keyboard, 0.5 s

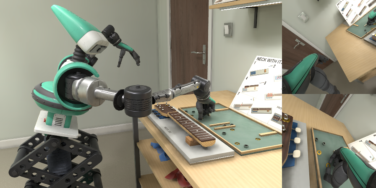R 268 430 1163, 0 100 0, 43 0 90, 4, tips 18 32 106, 18 59 108, 6 43 74, -10 40 66, -21 39 59. L -83 209 1537, 0 100 0, -97 0 -26, 96, tips 15 12 123, 21 -106 124, 4 -106 125, -13 -107 122, -28 -104 102. Base. Camera 432, -1 25 97, 100 5 0

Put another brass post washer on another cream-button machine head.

R> a1 r13 x4 thumb 0 1 0 index 1 -1 -1 middle 0 0 -4 ring 0 0 -4 little 1 0 -3
